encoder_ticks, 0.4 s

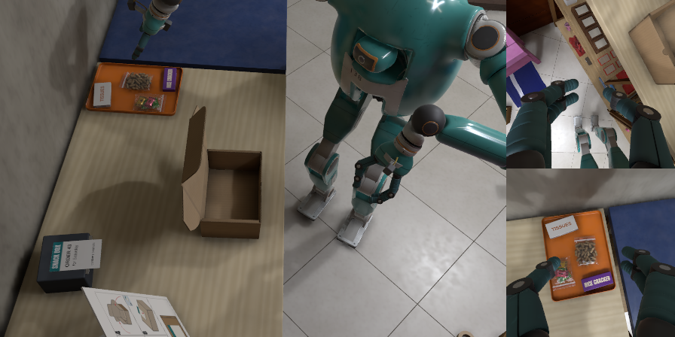R joints 24 105 -15 99 -107 80 -7, 420 -630 176, 13 -48 -87, -92 -39 8, 90, tips 0 -54 146, 12 53 147, -12 53 146. L joints 67 64 -40 124 -113 83 -23, 488 157 151, 41 -23 -88, -8 -97 21, 35, tips 0 27 145, 12 -25 146, -12 -26 146. Torso joints 451. Base. Camera 1235 263 1171, -51 -30 -81, -55 83 4
2325,3248,1874,3176,834,2958,1967,90,0,-54,146,12,53,147,-12,53,146,2810,2778,1591,3463,759,2989,1791,35,0,27,145,12,-25,146,-12,-26,146,451,0,0,2048

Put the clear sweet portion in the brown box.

2326,3248,1874,3178,834,2959,1968,90,0,-54,145,12,54,147,-12,54,147,2809,2779,1591,3462,759,2988,1789,35,0,27,145,12,-25,146,-12,-26,146,451,-5,-13,2068
